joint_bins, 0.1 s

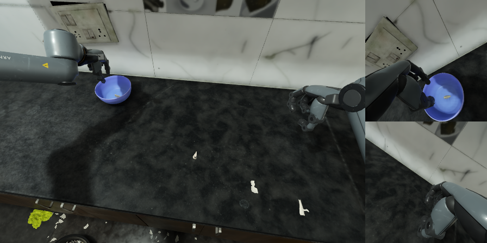R joints 10 56 7 110 62 -81 15, 559 -399 191, -6 15 -99, 99 10 -4, 17, tips 17 23 107, 26 70 109, 6 44 75, -13 40 67. L joints 92 61 -113 91 54 -40 87, 722 239 141, 7 1 -100, -98 -18 -7, 17, tips 17 -23 124, 26 -70 125, 6 -44 75, -13 -40 66. Torso joints 675. Camera 211 -139 584, 60 9 -80, 14 -99 -1

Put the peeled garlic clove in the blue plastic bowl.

128 128 128 128 128 128 128 45 128 128 128 128 128 128 128 128 128 128 128 128 132 142 128 142 128 125 125 44 128 128 128 128 128 128 128 128 128 128 128 128 128
